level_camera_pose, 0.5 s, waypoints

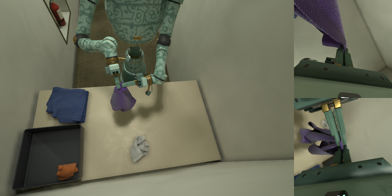R -88 711 391, 23 65 -73, 19 -76 -62, 4. L -58 709 400, -95 0 -30, 19 -77 -61, 3. Base. Camera 1186, 9 90 42, 100 -10 0
R478678348523565427519424438004 L486677350405500470519423439003 B500500500

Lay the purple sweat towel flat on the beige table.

R478678348523565427519424438018 L486677350405500470519423439000
